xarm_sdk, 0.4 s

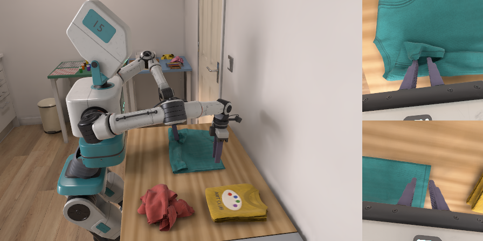R 558 -123 56, -8 0 -100, -1 -100 0, 36. L 405 171 25, 16 0 -99, -1 -100 0, 26. Base. Camera 253 -1233 795, 11 90 -43, 99 -14 -2
right.set_servo_cartesian([558.4, -122.5, 55.9, 179.9, 4.4, -0.8])
right.set_gripper_position(237)
left.set_servo_cartesian([404.9, 170.9, 25.4, -179.9, -9.3, -0.5])
left.set_gripper_position(170)
base.move(0.0, 0.0, 0.0)

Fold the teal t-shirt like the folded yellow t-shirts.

right.set_servo_cartesian([568.3, -123.9, 51.2, 180.2, 2.4, -0.8])
left.set_servo_cartesian([436.8, 170.8, 25.1, -180.1, -7.6, -0.5])
